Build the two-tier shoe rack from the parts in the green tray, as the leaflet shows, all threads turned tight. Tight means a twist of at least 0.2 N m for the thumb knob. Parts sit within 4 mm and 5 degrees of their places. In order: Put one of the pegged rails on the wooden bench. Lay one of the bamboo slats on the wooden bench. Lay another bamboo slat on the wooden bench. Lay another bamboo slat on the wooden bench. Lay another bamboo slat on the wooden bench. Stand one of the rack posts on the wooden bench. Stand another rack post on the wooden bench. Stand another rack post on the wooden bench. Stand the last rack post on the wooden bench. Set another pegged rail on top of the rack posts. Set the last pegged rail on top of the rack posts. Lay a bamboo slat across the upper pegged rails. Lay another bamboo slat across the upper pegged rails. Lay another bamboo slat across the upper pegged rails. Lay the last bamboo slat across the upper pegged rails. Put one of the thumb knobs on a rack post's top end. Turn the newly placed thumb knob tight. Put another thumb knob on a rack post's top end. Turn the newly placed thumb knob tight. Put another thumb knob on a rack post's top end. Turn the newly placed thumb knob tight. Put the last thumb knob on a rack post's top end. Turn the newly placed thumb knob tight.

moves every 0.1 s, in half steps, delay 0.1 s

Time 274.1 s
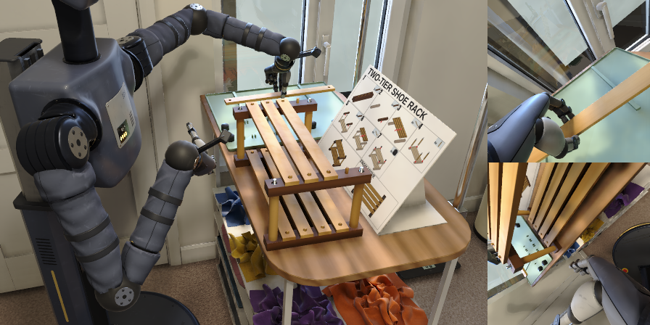C533 R470666524481500598541591508096t515488623i521606624m504606625r487607622l472604602e432698430 L530684642500600500525500403028t515475624i524432625m506432625r490459557l478459552e460617632

L495480485501508498500
L491460468501516498500
L484444448500524500500
L481434434500528500500
L480432425500532500500e480488507
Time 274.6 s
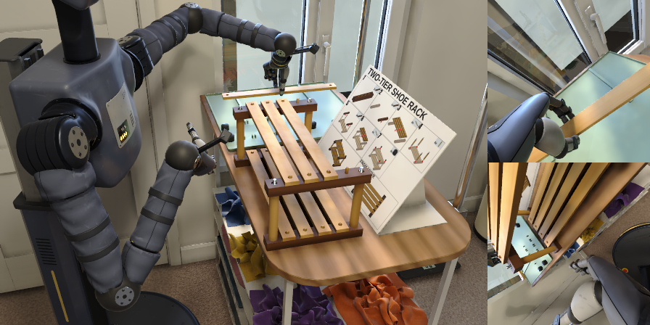C533 R470666524481500598541591508096t515488623i521606624m504606625r487607622l472604602e432698430 L529677635501600500514500401028t515475624i524432625m506432625r490458556l478459551e455616633

L482434420499534502500e485484505
L484436416499534502500
L484436414499534502500
L487438413500536500500
L492442411500536500500
